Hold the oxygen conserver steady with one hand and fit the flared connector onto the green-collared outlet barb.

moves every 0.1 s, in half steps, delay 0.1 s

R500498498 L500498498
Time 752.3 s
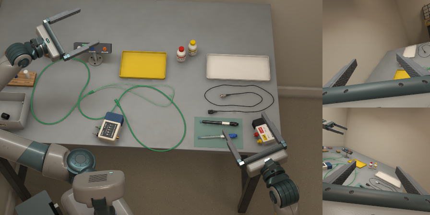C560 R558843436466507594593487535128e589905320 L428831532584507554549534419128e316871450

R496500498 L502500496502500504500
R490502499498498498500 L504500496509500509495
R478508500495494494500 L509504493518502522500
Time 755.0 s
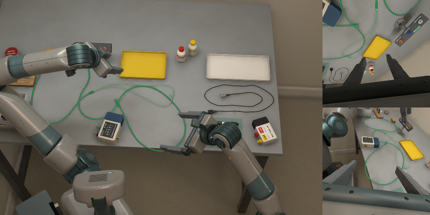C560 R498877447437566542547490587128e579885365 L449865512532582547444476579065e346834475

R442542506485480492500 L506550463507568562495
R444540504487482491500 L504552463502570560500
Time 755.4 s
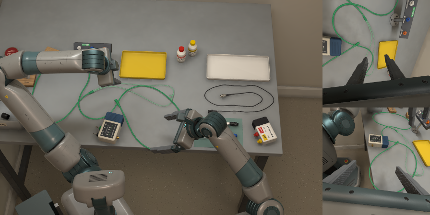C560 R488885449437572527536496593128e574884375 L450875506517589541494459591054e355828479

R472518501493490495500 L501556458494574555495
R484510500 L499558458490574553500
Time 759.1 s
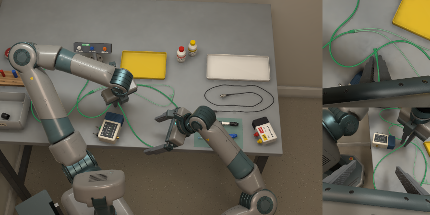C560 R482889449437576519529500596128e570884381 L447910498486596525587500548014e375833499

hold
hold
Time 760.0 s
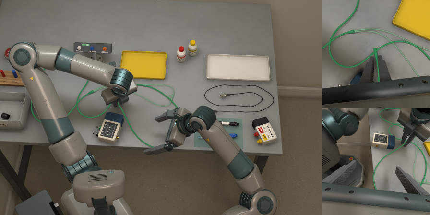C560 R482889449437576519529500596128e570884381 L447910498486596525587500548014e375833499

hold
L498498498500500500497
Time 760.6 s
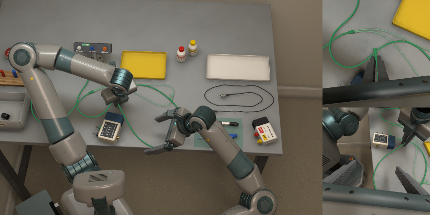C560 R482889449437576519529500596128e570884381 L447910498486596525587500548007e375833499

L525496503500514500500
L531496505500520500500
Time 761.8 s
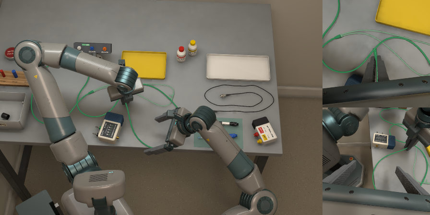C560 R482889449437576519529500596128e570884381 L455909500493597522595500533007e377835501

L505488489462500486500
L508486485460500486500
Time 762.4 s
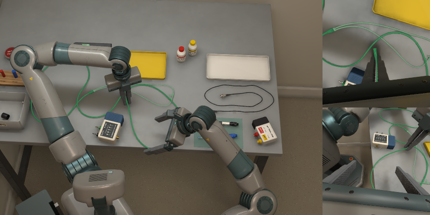C560 R482889449437576519529500596128e570884381 L458907497502600494595500533007e372847506

L513506474525500509500
L510508479536502512500
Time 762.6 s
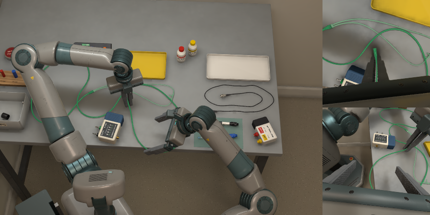C560 R482889449437576519529500596128e570884381 L459907494501600498595500533007e373844506

L506510483540502514500
L505510491538500512500
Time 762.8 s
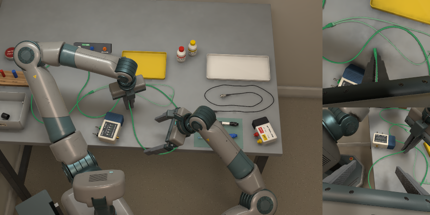C560 R482889449437576519529500596128e570884381 L460909492496599512595500532007e380832501

L502510496533500510512e559436471
L500504498521500506500
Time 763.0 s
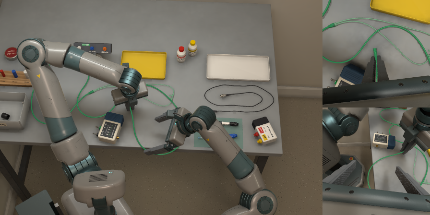C560 R482889449437576519529500596128e570884382 L460910492492597523595500532019e386825497

L500500498510500503500
hold
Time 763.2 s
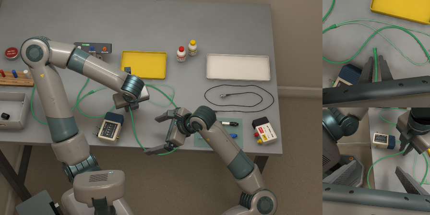C560 R482889449437576519529500596128e570884382 L460910492491596527595500532019e388823497

hold
hold
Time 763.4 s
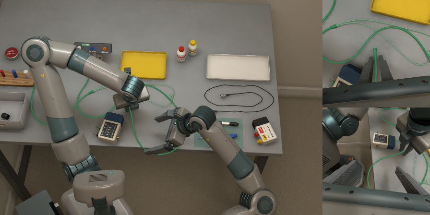C560 R482889449437576519529500596128e570884382 L460910492491596528595500532019e388823496

hold
hold
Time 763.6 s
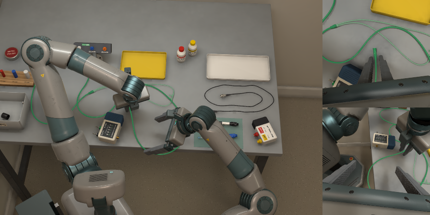C560 R482889449437576519529500596128e570884382 L460910492491596528595500532019e388823496

hold
hold
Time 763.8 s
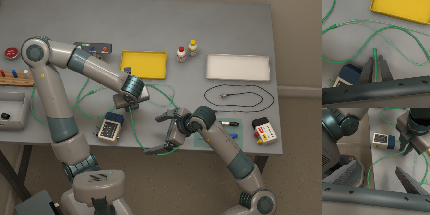C560 R482889449437576519529500596128e570884381 L460910492491596528595500532019e388823496

hold
L496498502
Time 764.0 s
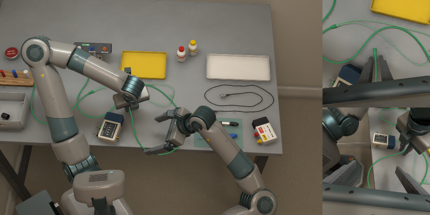C560 R482889449437576519529500596128e570884381 L460910492491596528595500532019e388823496

L495498507
L492498515500502500500
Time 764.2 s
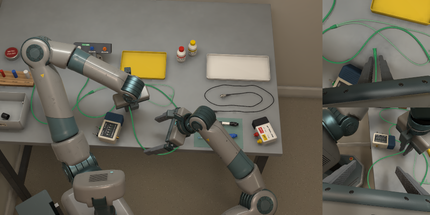C560 R482889449437576519529500596128e570884381 L460910493491596528595500532019e388823497

L490498521500506500500
L490498521500508500500
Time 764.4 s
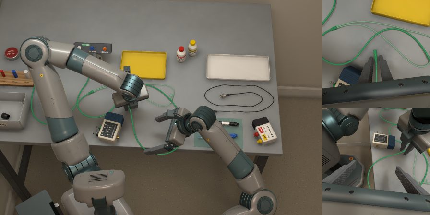C560 R482889449437576519529500596128e570884381 L459910495491596527595500531019e386825498

L494500515
L497500506
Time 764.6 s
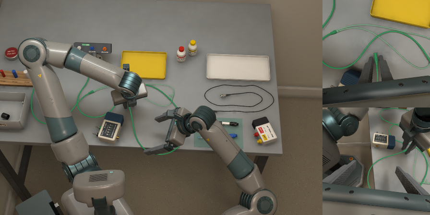C560 R482889449437576519529500596128e570884381 L459910496492596527596500529019e385826498

L498500502502502500500
hold
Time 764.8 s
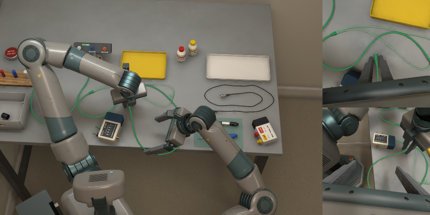C560 R482889449437576519529500596128e570884381 L459910497492596527596500529019e384827499

L498500498502500500481
hold
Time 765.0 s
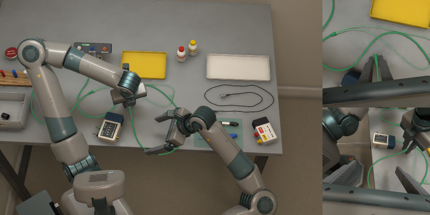C560 R482889449437576519529500596128e570884381 L458910497492596528596500528015e383828499

hold
hold
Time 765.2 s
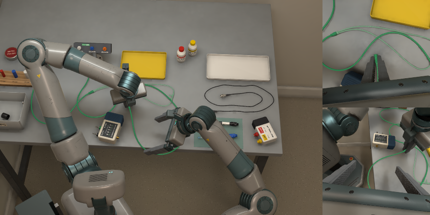C560 R482889449437576519529500596128e570884381 L458910497492596528596500529009e384827499

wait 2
L498494504500496500500
L497488510500488500500
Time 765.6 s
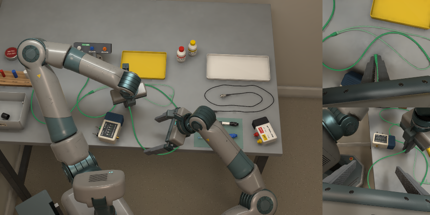C560 R482889449437576519529500596128e570884382 L458910497492596528596500529009e384827499

L494478519500478500500
L493470527500468500500
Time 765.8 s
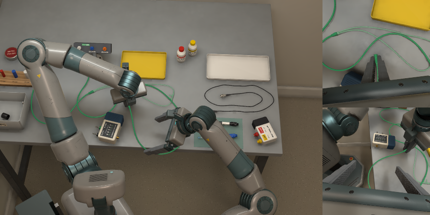C560 R482889449437576519529500596128e570884381 L458910498491596528595500531009e383827498

L489468531500460500500
L488472536502456500500
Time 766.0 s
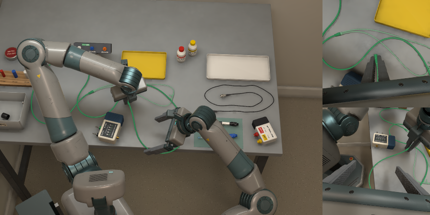C560 R482889449437576519529500596128e570884381 L458907500489596526592500539009e383826498

L486480534502454500500
L483486530502454500500
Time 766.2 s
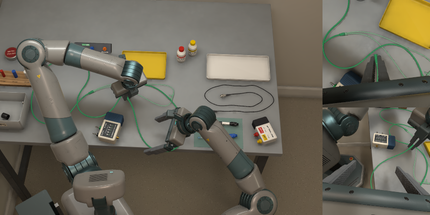C560 R482889449437576519529500596128e570884381 L457905503485596524586500551009e383825497

L483492528502456500500
L481496526502456500500
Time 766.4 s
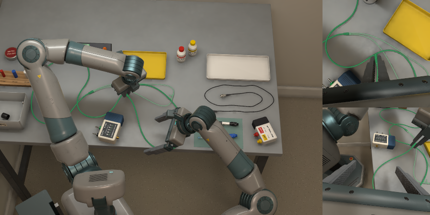C560 R482889449437576519529500596128e570884381 L455904506482596522577500563009e384824496

L478498522502456500500
R498498498 L478498520502454500500
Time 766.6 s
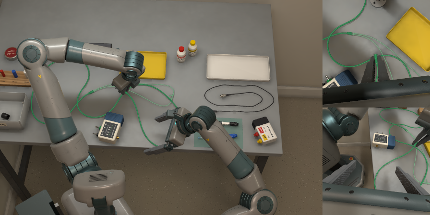C560 R482889449437576519529500596128e570884381 L454903509479596520568499573009e384824496

R490500501 L478498516502454500500
R477502509 L478496516502456500500
